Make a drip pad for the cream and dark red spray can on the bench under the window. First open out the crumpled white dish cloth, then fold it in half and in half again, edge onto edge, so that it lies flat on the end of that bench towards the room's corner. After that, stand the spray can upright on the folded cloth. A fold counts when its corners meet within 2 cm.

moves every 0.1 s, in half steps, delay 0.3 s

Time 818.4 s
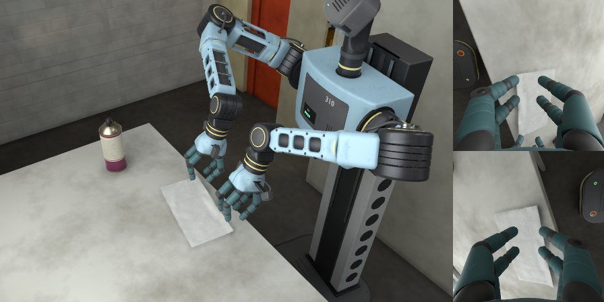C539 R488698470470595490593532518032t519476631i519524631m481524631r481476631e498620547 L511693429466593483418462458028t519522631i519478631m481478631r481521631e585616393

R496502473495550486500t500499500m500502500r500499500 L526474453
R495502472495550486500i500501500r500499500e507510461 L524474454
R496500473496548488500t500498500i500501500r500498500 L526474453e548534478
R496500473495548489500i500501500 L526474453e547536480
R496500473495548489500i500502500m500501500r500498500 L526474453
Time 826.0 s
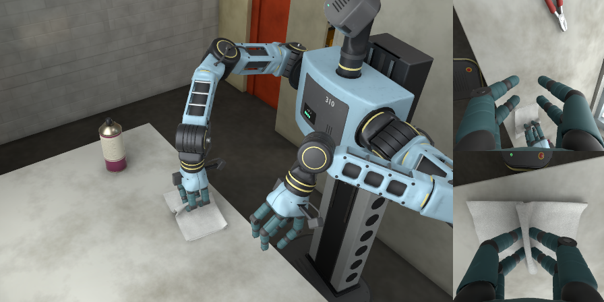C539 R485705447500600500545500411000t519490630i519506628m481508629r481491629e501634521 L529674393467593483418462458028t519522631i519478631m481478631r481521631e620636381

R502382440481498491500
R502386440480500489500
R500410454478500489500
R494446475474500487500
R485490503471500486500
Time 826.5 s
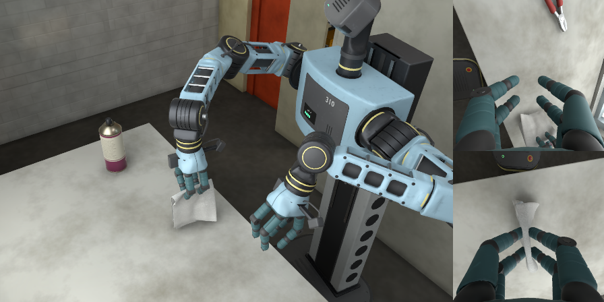C539 R485682437504600492546491411000t519490630i519506629m481508630r481492629e507630515 L529674393467593483418462457028t519522631i519478631m481478631r481521631e620636381

R477530533471500486500
R470556555474500487500
R469572568479500490500i500489495
R470576572485500493500
R471578574491500494500r500512494
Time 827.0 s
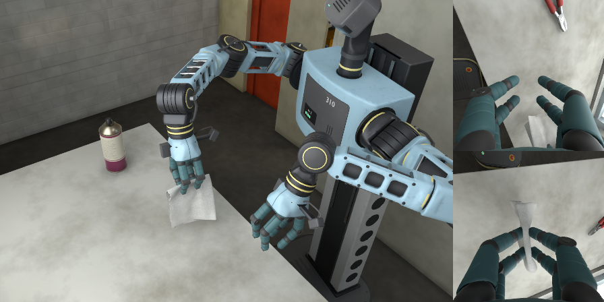C539 R483676434513596475544472415000t519490630i519507629m481508630r481492629e506629516 L529674393467593483418462458028t519522631i519478631m481478631r481521631e620636381

R468576573
R467576572
R466574573
R466570573
R467562575
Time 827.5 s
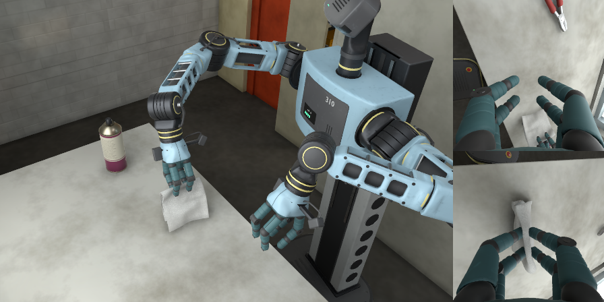C539 R476691447517593467542463417000t519490630i519507629m481509630r481492629e495635536 L529674393466593483418462457028t519522631i519478631m481478631r481521631e620636381

R466554573
R470546565
R478534552
R485522535
hold
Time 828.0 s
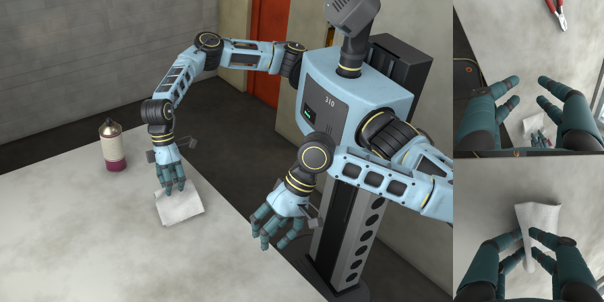C539 R469704461517593467542463417000t519490630i519507629m481509630r481492629e491641547 L529674393467593483418462458028t519522631i519478631m481478631r481521631e620636381

hold
hold
hold
hold
Rt500504499i500495498m500493497r500506497
Rt500495500i500506501m500504500r500496500
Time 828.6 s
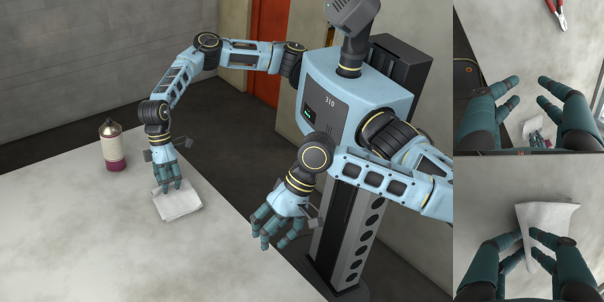C539 R467707466517593467542463417000t519490630i519507629m481509630r481492629e491643552 L529674393467593483418462458028t519522631i519478631m481478631r481521631e620636381

Rt500490501i500513502m500512501r500488501
Rt500489501i500515502m500513501r500487502
Ri500511501m500510501
Ri500505501r500495501
Rt500499500
R502496503
R499484506
R499466508t500497500i500503500m500503500r500497500
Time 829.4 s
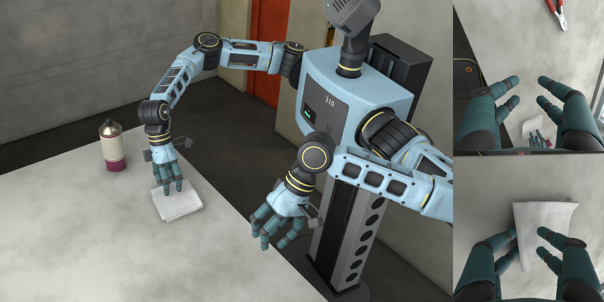C539 R467707466517593467542463417026t519479631i519521631m481521631r481479631e491643552 L529674393467593483418462458028t519522631i519478631m481478631r481521631e620636381

R492434513501500504500e506464508
R488406518504502509500t500494500i500506500m500506500r500494500
R479386522511502519500i500505500r500495500
R472378522515504529500t500495500i500506500m500506500r500494500
R466374521520504535500t500494500i500507500m500507500r500493500
R462374522521506541500
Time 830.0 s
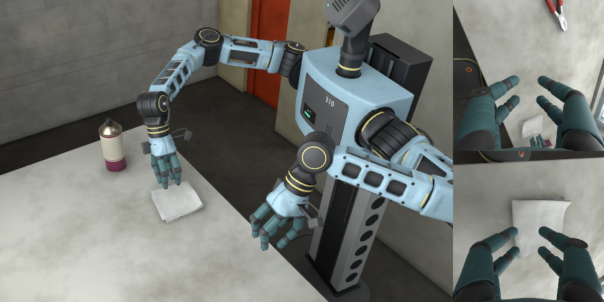C539 R466702467516593467543463417031t519476631i519524631m481524631r481477631e491639554 L529674393467593483418462458028t519522631i519478631m481478631r481521631e620636381

R458378524523506543500t500492500i500508500m500508500r500492500
R455386529521506541500t500495500m500505500
R441406541519504533500t500490500i500510500m500510500r500490500
R427430556513504522500t500495500i500505500m500506500r500494500
R410454573509502513500t500489500i500512500m500512500r500488500
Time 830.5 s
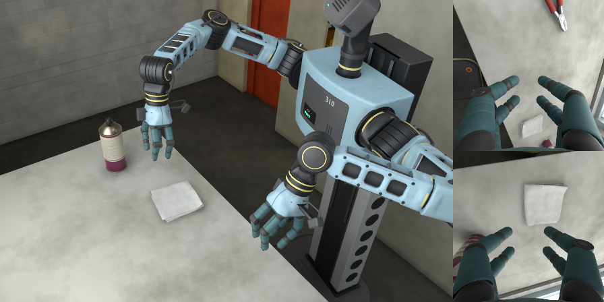C539 R458676472493597479546484413050t519467631i519533631m481533631r481467631e496624553 L529674393467593483418462457028t519522631i519478631m481478631r481521631e620636381

R399472586t500495500i500506500m500506500r500494500
R395482591t500488500i500513500m500512500r500488500
R400488587t500495500i500506500m500506500r500494500
R418492572t500491500i500509500m500509500r500491500
R440494554t500495500m500506500
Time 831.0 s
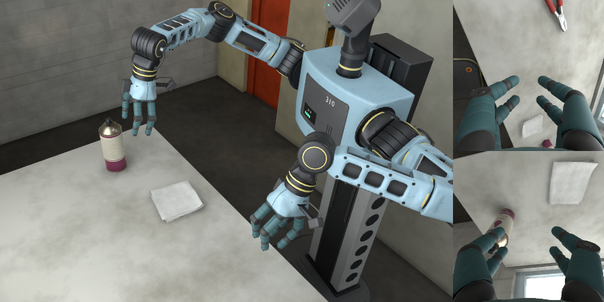C539 R443662482477597488546500411075t519454631i519545632m481545631r481455631e498620552 L529674393467593483418462458028t519522631i519478631m481478631r481521631e620636381

R466496531
hold
hold
hold
hold
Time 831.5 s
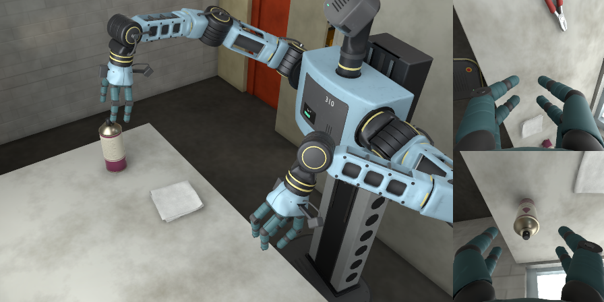C539 R427660495477597488546500411094t519444631i519555632m481555631r481445632e496623552 L529674393467593483418462458028t519522631i519478631m481478631r481521631e620636381

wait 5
R500512500
R497526500i500501500
R490550497t500506501i500492501m500491501r500509501
R485570493t500504500i500497500m500496500r500503500
R483582493i500497499r500502499
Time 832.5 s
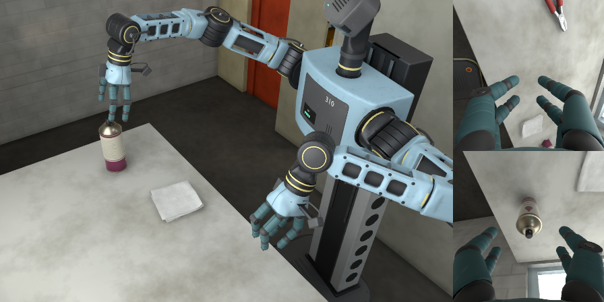C539 R427660496477597488545500411095t519444631i519556632m481556631r481445632e496623551 L529674393467593483418462458028t519522631i519478631m481478631r481521631e620636381

R485584493498500501500t500502500i500498500m500497500r500503500
R489576495t500510501i500485501m500484501r500516501
R493566497t500502500i500497500m500497500r500503500
R494552499t500507500i500489500m500489500r500511500
R497536500t500498499i500504499m500505499r500495499
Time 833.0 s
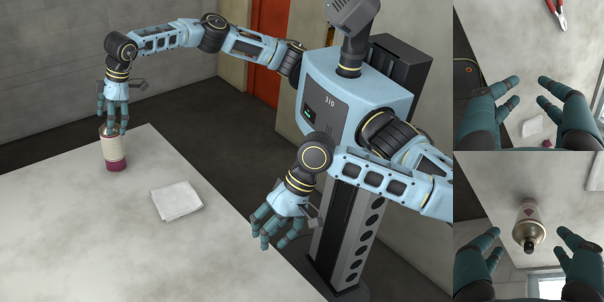C539 R424673494477597489545500411087t519449631i519551632m481551631r481449631e494628551 L529674393467593483418462458028t519522631i519478631m481478631r481521631e620636381

Ri500504499m500505499
R501508502
hold
Rt500506500i500495500m500495500r500505500
Rt500512500i500489500m500488500r500511500
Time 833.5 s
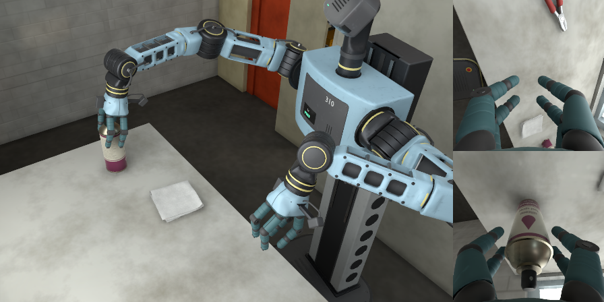C539 R422683493477596488545500411076t519454631i519545632m481545632r481455632e493633551 L529674393467593483418462458028t519522631i519478631m481478631r481521631e620636381

Rt500512500i500489500
Rt500511500i500489500m500489500r500511500
Rt500505500i500496500m500495500r500504500
Rt500500499i500500499m500495500r500505500
Rt500504499i500494499m500494499r500506499
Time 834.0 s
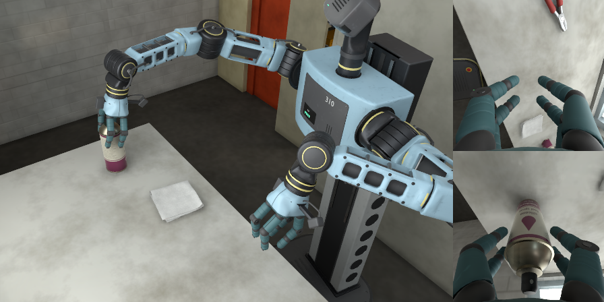C539 R422683493476596488545500411061t519462631i519540631m481539631r481461632e493633551 L529674393467593483418462458028t519522631i519478631m481478631r481521631e620636381

Rt500513497i500480496m500482496r500519496
Rt500521495i500468492m500471491r500529491
Rt500523494i500466490m500468489r500531489
Rr500529490
Rm500469490
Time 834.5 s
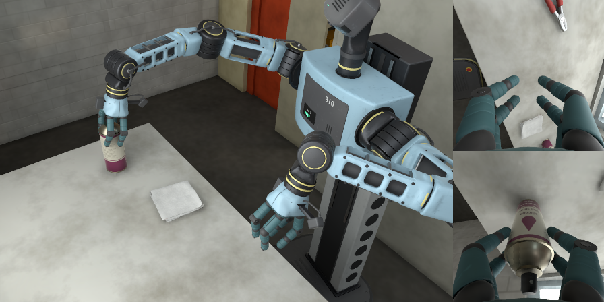C539 R422684493477596488545500411053t519467630i519535631m481532631r481469631e493633551 L529674393467593483418462458028t519522631i519478631m481478631r481521631e620636381

Ri500466490
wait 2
R506488501
R510476498
R518454490
R529438482499500498500e511468485
R552436466
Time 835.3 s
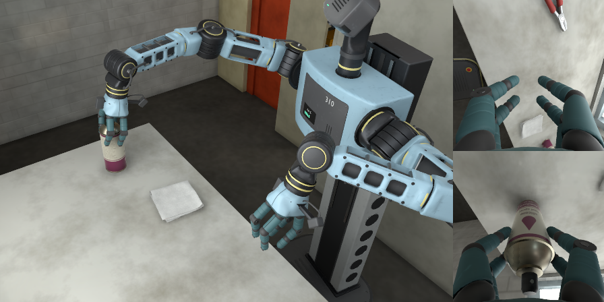C539 R422683493477597488545500411051t519467630i519535631m481531631r481471631e493633551 L529674393467593483418462458028t519522631i519478631m481478631r481521631e620636381

R573444451
R597462432
R611478422
R621490415
R626492412
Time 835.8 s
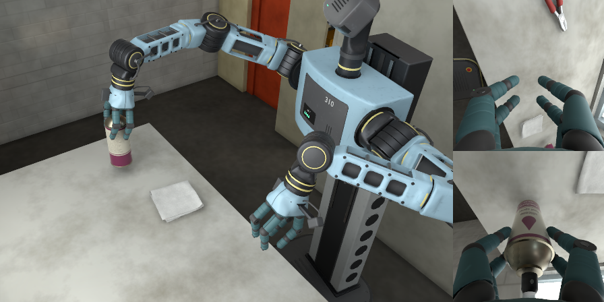C539 R428674489477597488545499411051t519467630i519535631m481531631r481470631e495627550 L529674393467593483418462458028t519522631i519478631m481478631r481521631e620636381

R628494411
R626494412
R616502419
R603510428
R580526444
